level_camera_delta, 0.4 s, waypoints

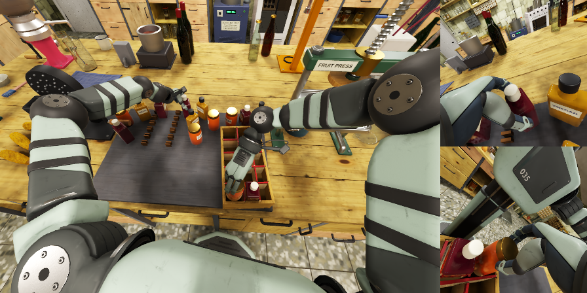R 46 460 178, -13 98 -16, -54 -20 -81, 45, tips 13 7 105, 20 65 105, 6 65 105, -8 36 47. L -168 524 606, 44 89 12, 27 0 -96, 59, tips 12 -2 105, 20 -74 105, 5 -75 105, -8 -34 55. Base. Head 13 56. Camera 621, 0 83 56, 100 0 0

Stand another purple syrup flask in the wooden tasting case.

R500540500500500500485t499512499i499495499m500495498r500499501 L500501500500500500489t500494500i499502500m500507500r500500500 B500500500
